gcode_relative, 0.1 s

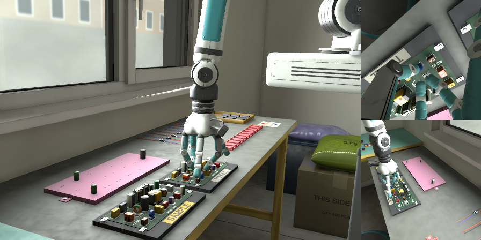R 332 235 40, 0 0 -100, 96 28 0, 19, tips 0 -18 147, 111 -36 131, 11 14 146, -10 14 147, -112 -36 130. Camera -272 999 348, 66 -73 -18, -74 -67 3

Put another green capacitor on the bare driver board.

G91 G1 X12.7 Y14.5 Z3.8 A0.0 B-0.1 C-2.4 S19.1
